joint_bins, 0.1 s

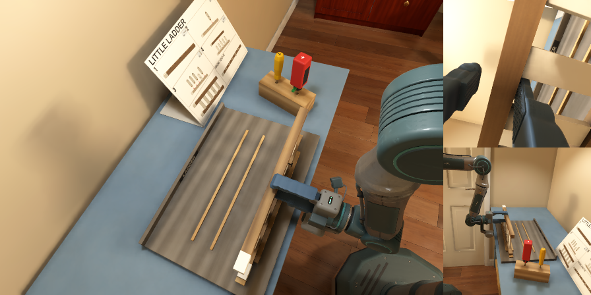R joints -22 84 114 6 -107 -88, 580 189 152, 96 27 -1, -1 0 -100, 44. Torso joints 415. Base. Camera 451 423 800, 41 -32 -85, -75 -66 -11

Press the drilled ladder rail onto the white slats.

128 129 130 128 125 128 125 128 128 128 128
